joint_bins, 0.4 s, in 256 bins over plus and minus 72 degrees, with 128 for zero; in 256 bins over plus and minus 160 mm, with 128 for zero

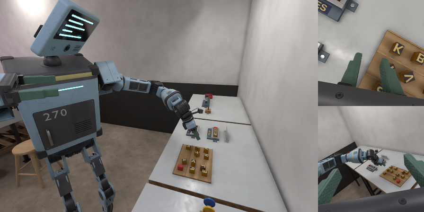R joints 72 38 -23 121 -75 56 -5, 412 -72 492, 14 99 -8, 98 -15 -13, 110. L joints 50 72 -45 95 -132 69 67, 490 560 77, 35 31 -88, 68 -74 1, 32. Torso joints 481. Base. Camera 918 -134 578, -69 63 -36, 68 73 -3

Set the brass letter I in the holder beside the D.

128 128 128 128 128 128 128 255 139 102 125 117 99 165 172 75 128 128 128 128
